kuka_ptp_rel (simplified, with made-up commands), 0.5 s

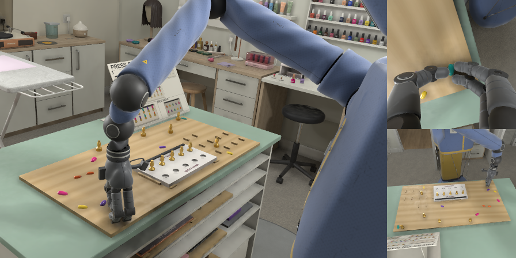R joints 114 2 -119 106 -56 15 47, 637 157 815, 0 0 -100, -82 57 0, 6, tips 0 -16 159, 15 14 160, -15 12 159. Torso joints 572. Base. Camera 88 861 1443, 41 -83 -37, -88 -47 9

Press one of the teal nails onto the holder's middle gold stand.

PTP_REL {A1 1.74, A2 1.96, A3 1.33, A4 1.31, A5 -1.35, A6 1.51, A7 1.46}
GRIP(3.2)
